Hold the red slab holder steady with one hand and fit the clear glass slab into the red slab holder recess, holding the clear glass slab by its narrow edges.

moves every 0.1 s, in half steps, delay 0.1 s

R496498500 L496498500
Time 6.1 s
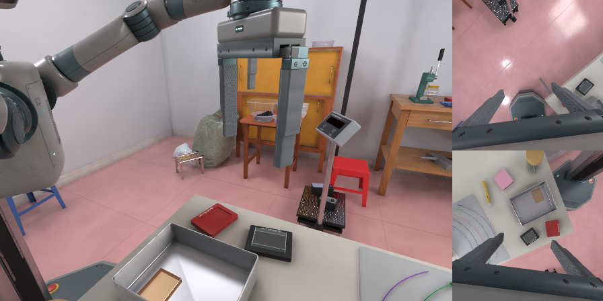C523 R510534332500600500452500588128e453464268 L510524442500600500548500412128e430472467

R498502502500498500500 L494504494498504498500
R500508504500494500500 L487512483496508496500
R505522510500488500500 L480526463494518492500
R509534513500482500460 L470540442491528489484
R513546517500478500500 L461552424489536485500
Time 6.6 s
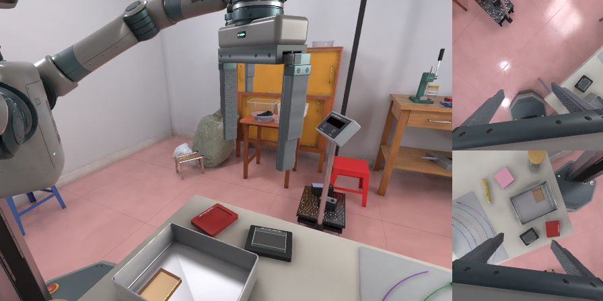C523 R510537333500600500447500585098e454466269 L508528437503600497540496409112e428471472

R515552519500476498500 L457558415487540483500
R515554519500474498500 L455560413487542481500
R517554519500474498500 L454560411487542479500e491514543
R517554519500474500500 L454560411489542479500e494514532
R517554519500474500500 L454558411491542477500
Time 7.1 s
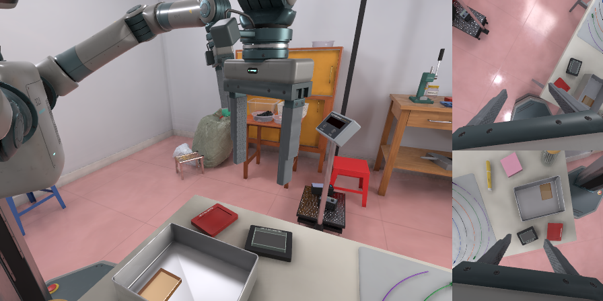C523 R514549337500600500432500574088e461469272 L500541418515598487511485402112e424472482

R515554519502474500500 L454560411491542477500
R515554519502474500500 L455560413491542477500
R515554519502474498500 L454560411493540476500
R515554517500474498500 L455560413494540474500
R513556517500474498500 L454558411494540474500
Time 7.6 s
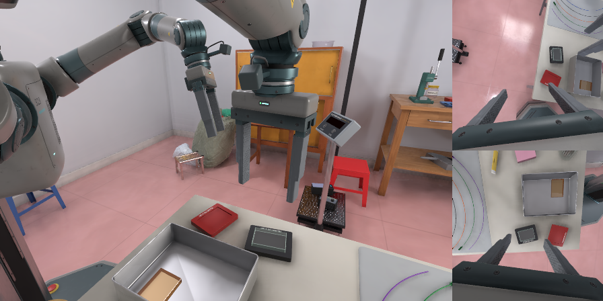C523 R518560341500600500420500559088e467473275 L491554400526593476478482404112e425476485

R511556515500474500500 L454560411496540472500e517516481
R511556513502474500500 L457560413496538472500
R509556511502474500500 L459562414498538470500
R507558510500474498500 L465568418498536470500
R504558508500474498500 L475576425500536470500
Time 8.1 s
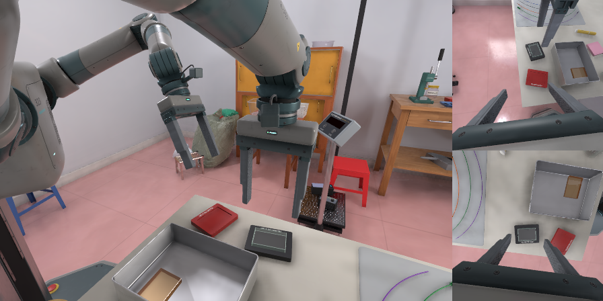C523 R521573343499600500410499543088e473478278 L483567381537586466450488414112e430479479

R502554504500476498500 L486578441500532472500
R500546502502478500500 L497574456500528474500
R498534500500484500500 L504558472501522480500
R496522502500488500500 L505540484499516484500
R496512502 L504522492
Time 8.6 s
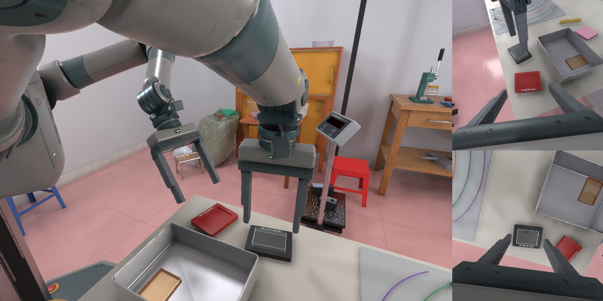C523 R522582344499600500405500530088e476482279 L483581372544580459434498425112e435489475

L500510498
hold
hold
hold
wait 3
R496494500 L496496502
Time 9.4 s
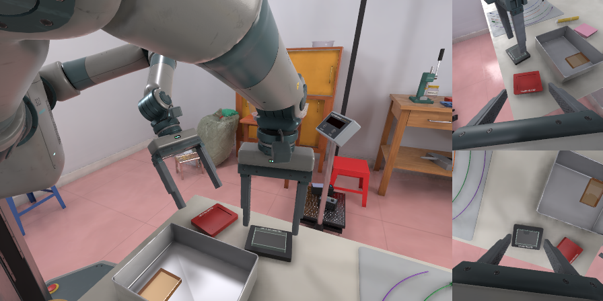C523 R521583344500600500404500528088e477482280 L483583372545579458432500427112e437493475

hold
hold
hold
R496498502 L498500500
R496506502 L502508496
R496516502 L507518492502502500500
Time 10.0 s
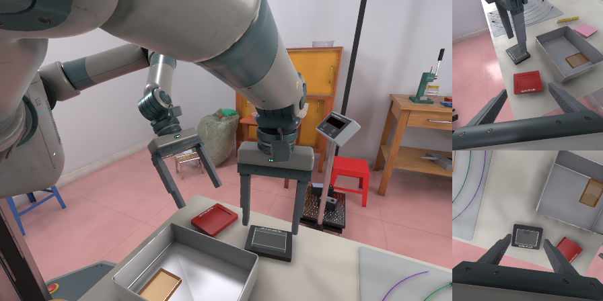C523 R521583344500600500404500528088e476482279 L483583372545579458432500427112e437493476

R498530500 L513532485
R498538500 L519542483
R498540500 L517544483
R498534500 L513538487
R498524500 L506530494
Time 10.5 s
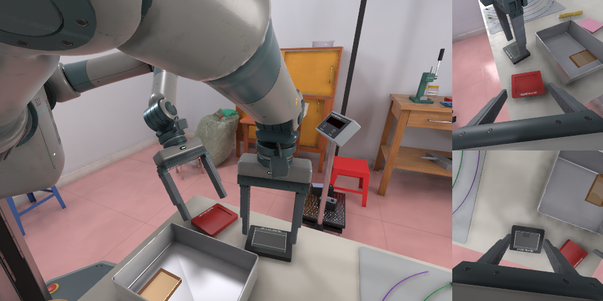C523 R521591344500600500404500528088e479485281 L487591369544579458431500428112e440500471

R498514500 L502520496
hold
hold
hold
R496498500500500498489 L498498500500500498492
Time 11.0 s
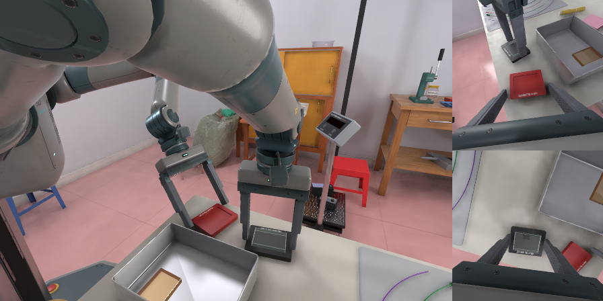C523 R521593344500600500404500528088e479486281 L488594368544579458431500427112e441503471

hold
hold
L498498502500500500500
hold
R498498500500500500460 L498498502500500500460
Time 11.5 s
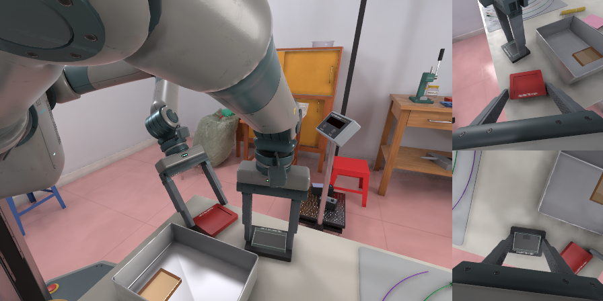C523 R521593344500600500404500528077e479485281 L488594368545579458431501428104e441503471

R498496500500500500460 L496498500500500500460
R498498500500500500490 L496498500500500500490
R498496500500500500490 L496498500500500500490
R498496502500500500490 L496498500500500500490
hold
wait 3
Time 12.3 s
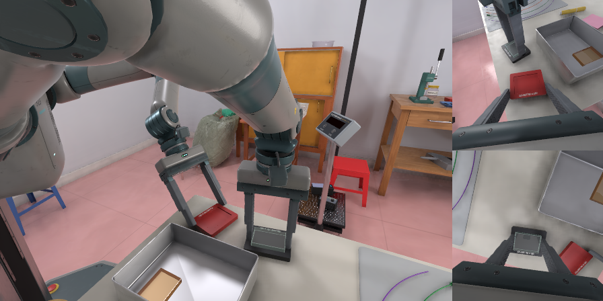C523 R521593344500600500404500528069e479485281 L488594368545579458431501427096e441503471

hold
R498494500
R498490500 L498500500
R498482500
R496476500500498500500
R492466502500488500500
R486460507500476500500
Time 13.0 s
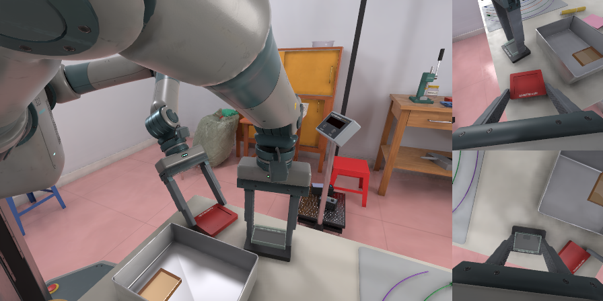C523 R521590344500600500404500526069e478484280 L488594368545579458431501427096e441503471

R477460515500464500500
R467470522500458500500
R458482529500456500500
R454490531500456500500
R452496531500456500500
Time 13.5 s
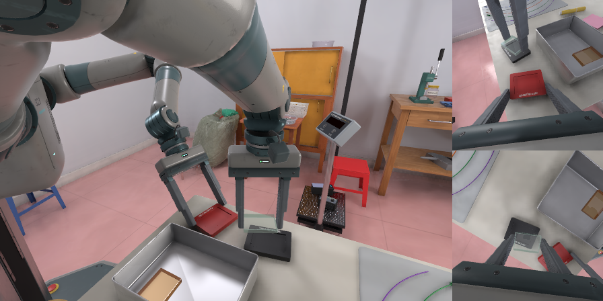C523 R515585348500600500400500498069e477482280 L488594368545579458431501427096e441503471

R452496531500456500500
R454498531500456500500
R454496533500454500500
R452498533500454502500
R452498533500454502500
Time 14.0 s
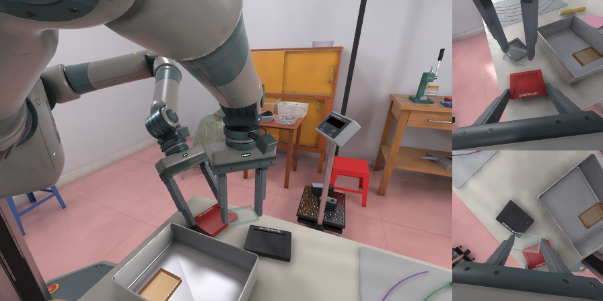C523 R505585355500600500406500466069e478481283 L488594368545579458431501427096e441503471

R452498533500456500500
R452498531502456500500
R452498531502456500500
R454502531500456500500
R462510526500462500500
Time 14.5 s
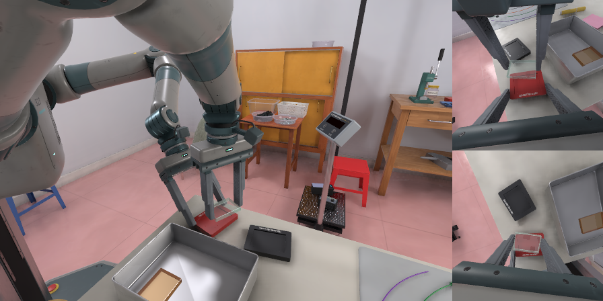C523 R496585361501600500422500438069e480479287 L488594368545579458431501427096e441503471

R471518520500470500500
R483520511500482502500
R490516505500490500500
R494514502e510516501
R496514500e510516499
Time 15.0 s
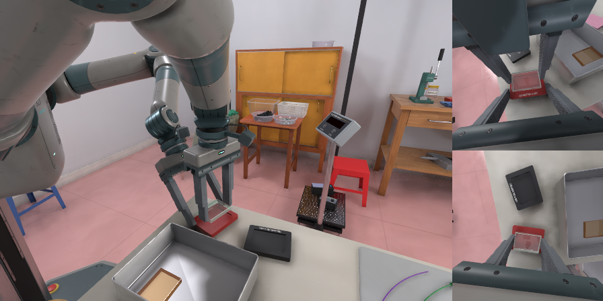C523 R492589364500600500431500427069e482479290 L488594368545579458431501427096e441503471

R498512500e508514502
R498510500
hold
hold
hold
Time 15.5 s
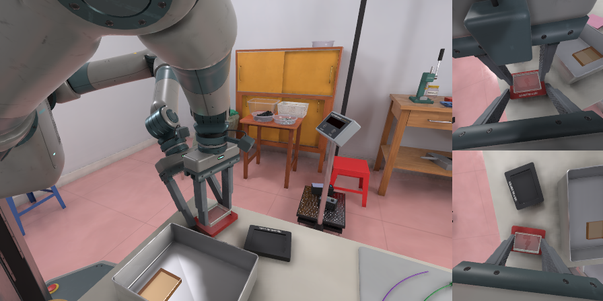C523 R492591364500600500431500427069e483481291 L488594368545579458431501427096e441503471

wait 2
R498500500
R498502502
R498504502
R500506500
R498506500
R498506500
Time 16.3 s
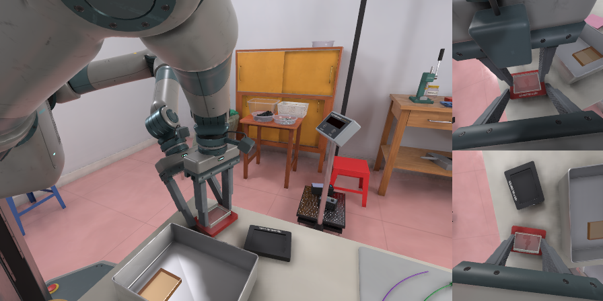C523 R492592364500600500431500427069e484482291 L488594368545579458431501427096e441503471

hold
R498502500
R498502500
hold
R498500500500500502500
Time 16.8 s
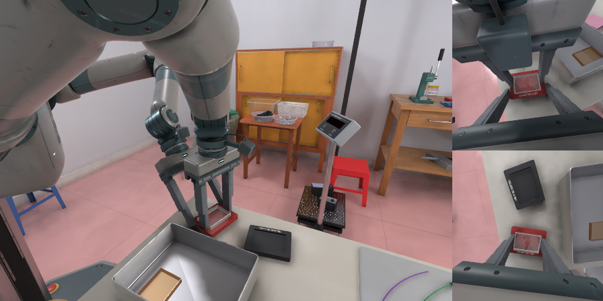C523 R492593364500600500431500427069e484482291 L488594368545579458431501427096e441503471

hold
hold
hold
R498502500500500500513
hold
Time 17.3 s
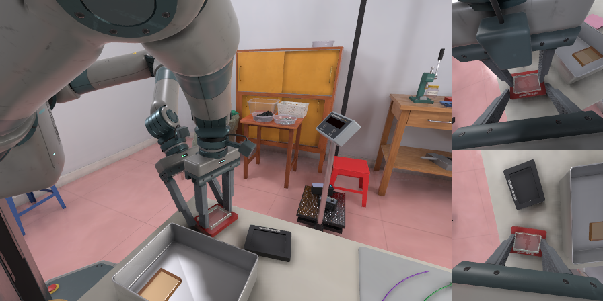C523 R492593364500600500431500427069e484482291 L488594368545579458431501427096e441503471

hold
hold
L498500500500500500514
R498496500
R498492500
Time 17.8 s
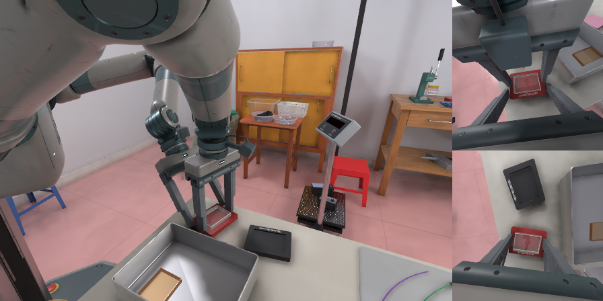C523 R492594364500600501431500427082e484483291 L487595368545579458431501427110e441503471

R496484500 Le500492496
R496472502 L496492502
R498448502 L494486504
R498422500 L490474507
R498400500 L483450513
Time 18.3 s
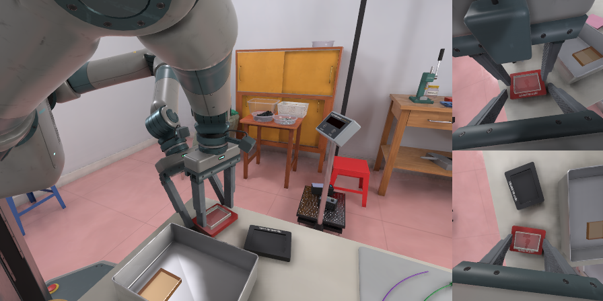C523 R492588364500600501431500427082e481479289 L487594368545579458431500427110e440501470

R496392500 L475424520
R496406500 L470402528
R496430502 L466394532
R498460500 L470410528
L477434519
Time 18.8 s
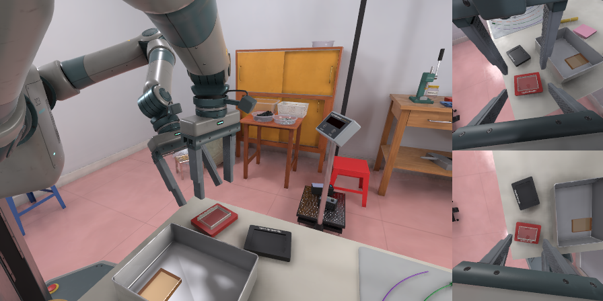C523 R492571364500600501431501427082e475473286 L483579372545579458431501427110e435489475

L487462511
R498498500
hold
hold
hold
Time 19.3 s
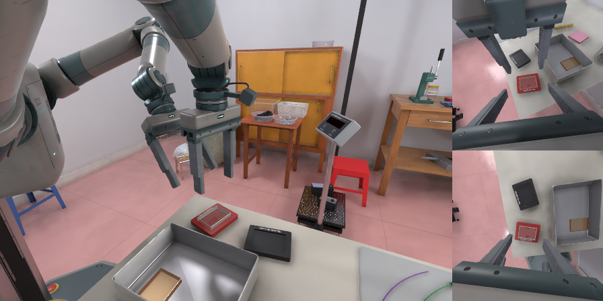C523 R492569364500600501431500427082e475472285 L480570375545579458431501427110e431482478

hold
hold
hold
hold
hold
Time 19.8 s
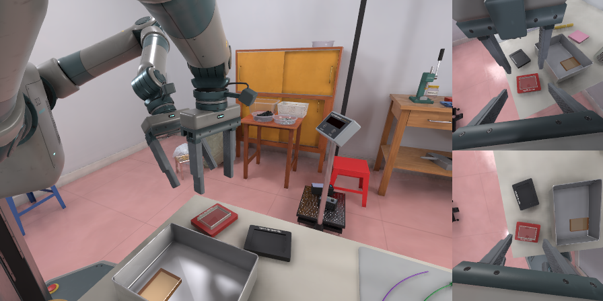C523 R492569364500600501431500427082e475472285 L480570375545579458431500427110e431482478

hold
hold
hold
hold
hold
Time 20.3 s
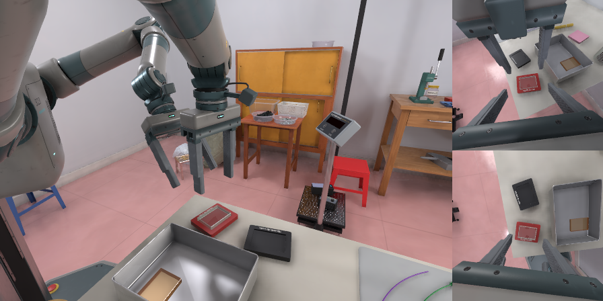C523 R492569364500600501431500427082e475472285 L480570375545579458431500427110e431482478

done
